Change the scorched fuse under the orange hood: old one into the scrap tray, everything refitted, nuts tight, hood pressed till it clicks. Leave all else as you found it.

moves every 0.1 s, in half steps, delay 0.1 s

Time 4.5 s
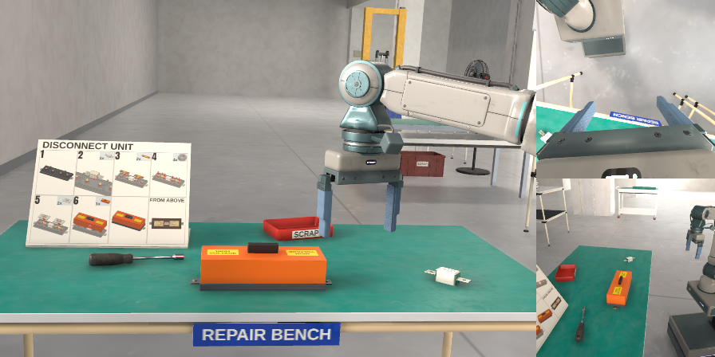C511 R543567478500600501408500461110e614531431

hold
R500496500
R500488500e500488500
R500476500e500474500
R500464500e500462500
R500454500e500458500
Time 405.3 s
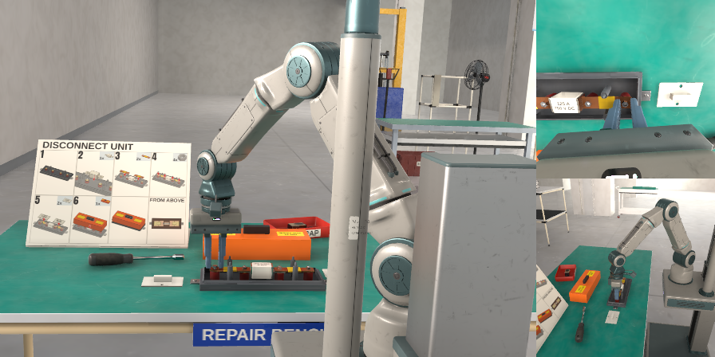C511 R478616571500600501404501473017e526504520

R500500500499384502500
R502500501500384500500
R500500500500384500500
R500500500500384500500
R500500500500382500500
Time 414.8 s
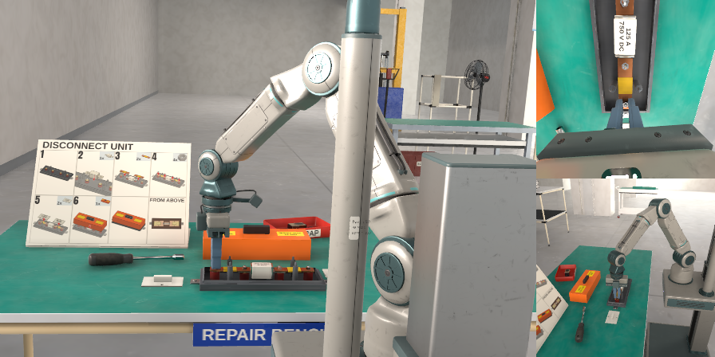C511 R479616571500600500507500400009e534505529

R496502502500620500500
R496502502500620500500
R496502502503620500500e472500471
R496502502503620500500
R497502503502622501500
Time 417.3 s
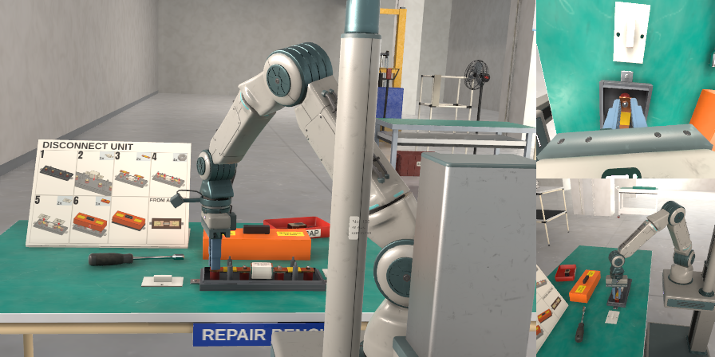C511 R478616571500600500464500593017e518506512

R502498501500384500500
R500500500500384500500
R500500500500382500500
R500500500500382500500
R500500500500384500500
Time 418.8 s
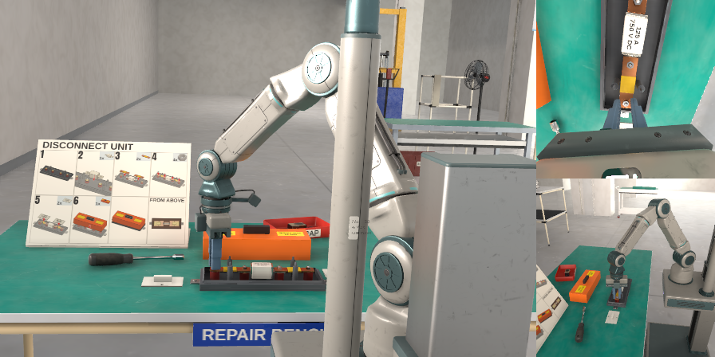C511 R478616571500600500539500408017e535505531

R500500500499384502500
R502500501500384503500
R502500501502384501500e520508522
R500500500500388500500
R498498499500412500500
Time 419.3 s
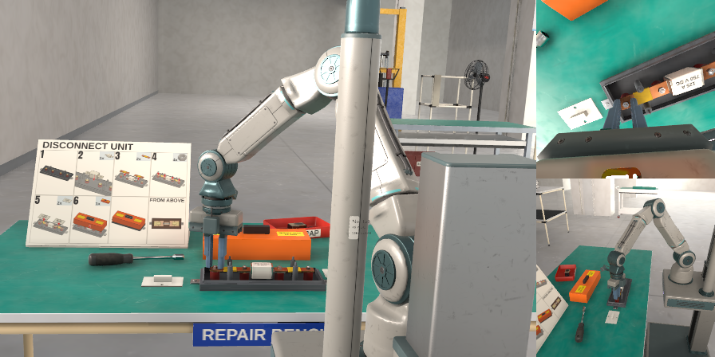C511 R478616571500600500599500488017e541507537

R502500501499442502483
R501500498500470500500
R500500500
hold
hold
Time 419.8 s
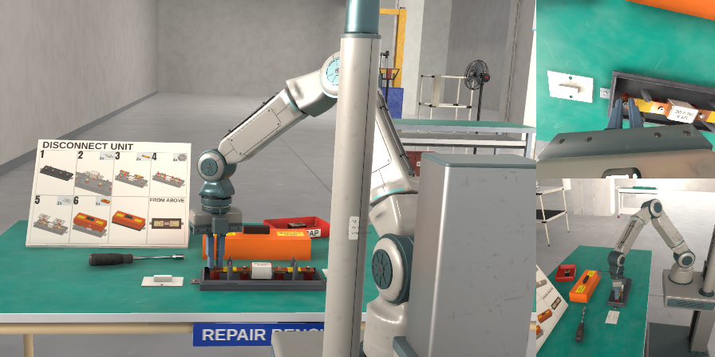C511 R478616571501600500594499535009e544509541

hold
R500500500500546500500
R500502500500592500500
R500502500500614500500
R498502499500616500500
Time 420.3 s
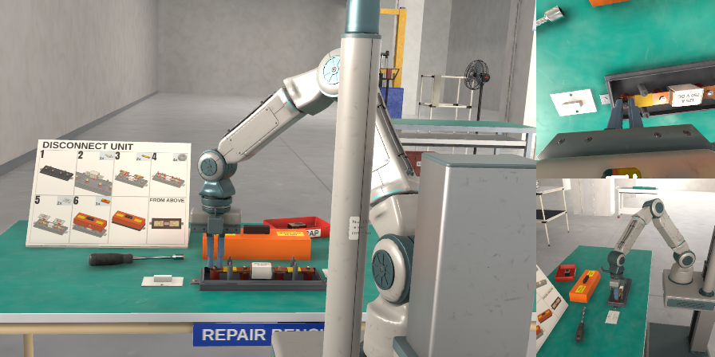C511 R478616571500600500600500494009e542508538

R498502499500616500500
R498502499500614500500
R497502500500614500500
R497502500500614500500
R497502500500616500500
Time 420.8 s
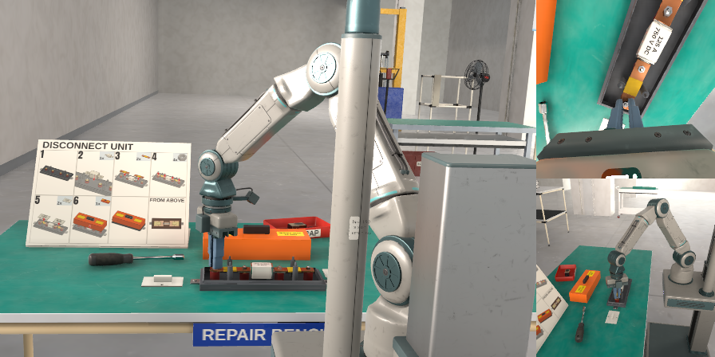C511 R479616571500600500545500411009e537505532

R497502500500616500500
R496502502500614500500
R496502502500614500500
R496502502500616500500
R496502502500616500500e474500472
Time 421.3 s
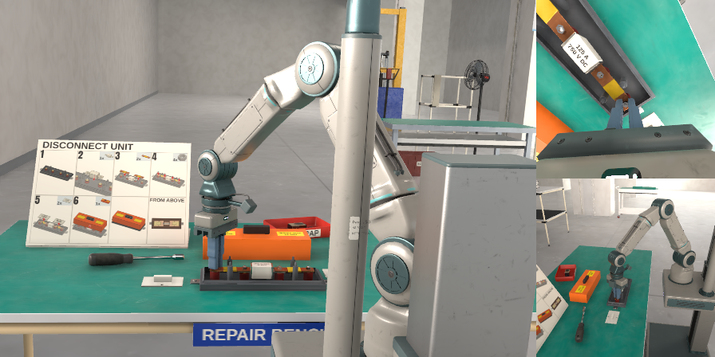C511 R479616571500600500445500416009e531505526

R496502502500614500500
R496502502503614500500
R497502503503616500500
R497502503502616501500
R497502503500616500500
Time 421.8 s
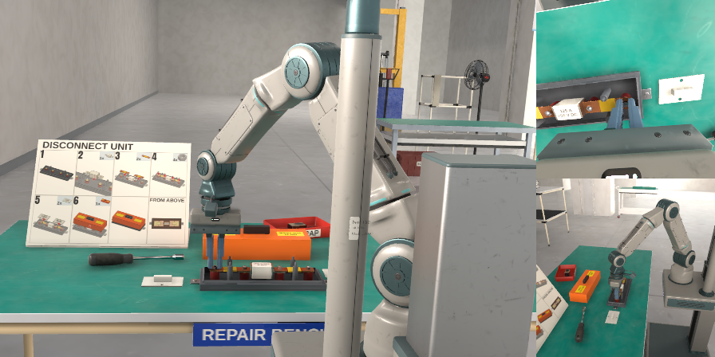C511 R478616571501600500400501505009e525505519

R497502503500614500500
R499502502502614501500
R499502502503616500500
R499502502501616498500
R499502502500608500500
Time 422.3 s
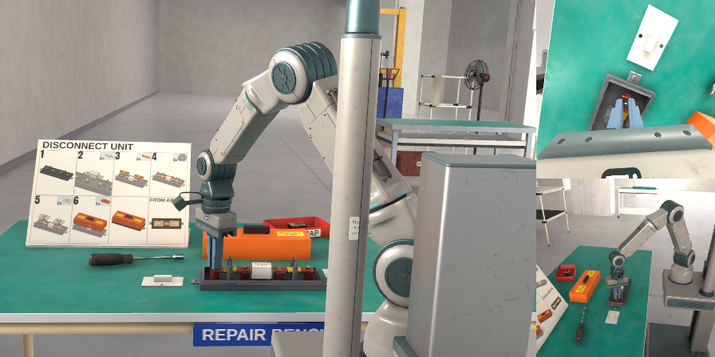C511 R478616571500600500454500589009e519506513

R499502502500570500500
R502502501500528500500
hold
hold
R500502500500500500510
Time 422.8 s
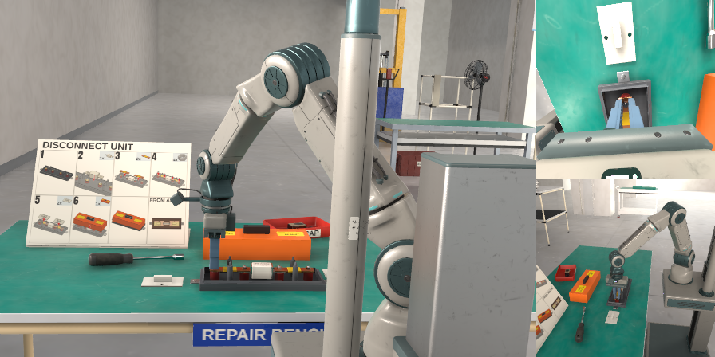C511 R478616571500600500494500600010e516507511

R500502500500500500505
hold
hold
R500492500
R500480500
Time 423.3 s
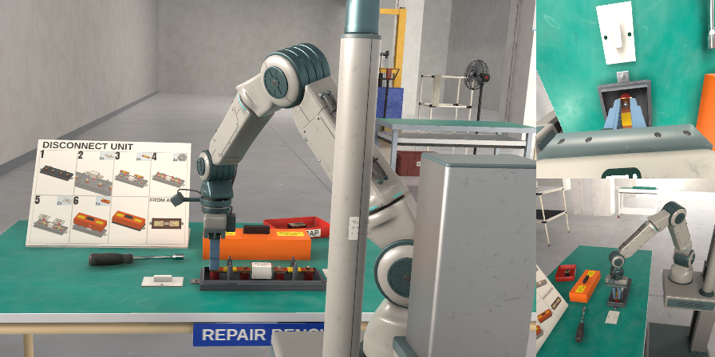C511 R478616571500600500494500600015e516507511

R500478500
R500486500
R500496500
hold
hold
R493482499500478500507
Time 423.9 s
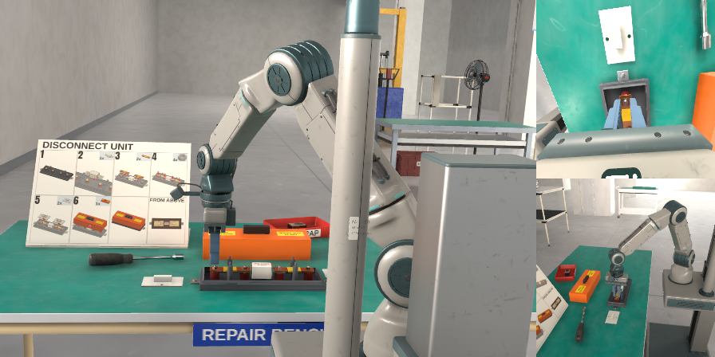C511 R478613571500600500494500600015e517506510

R484466497500452500500
R476466498500422500500
R470480495500400500500
R464490499500388500500
R464496496500386500500
